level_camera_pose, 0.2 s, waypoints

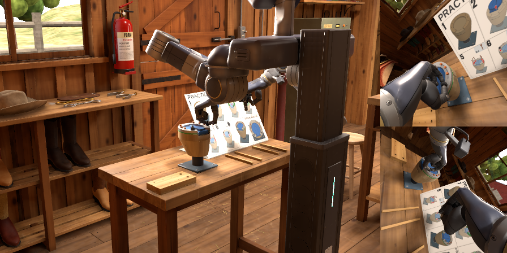R 239 376 1761, -17 97 19, -98 -16 -6, 0, tips 21 44 80, 17 48 125, 7 44 74, -10 40 66, -22 39 60. L 65 424 1648, 0 100 -1, 81 0 -59, 3, tips 17 -33 106, 19 -58 107, 6 -44 70, -10 -40 62, -21 -40 56. Base. Camera 1394, 0 25 97, 100 1 0
R560594690483597519402484494000t500500500i500500500m500500500r500500500l500500500 L516606662500600499581500441003t500500500i500500500m500500500r500500500l500500500 B500500500

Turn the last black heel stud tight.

R560594690482597518402483494000 L516606663500600500513500401000t502491496i502509496m500500495r500500496l500500497 B501500500
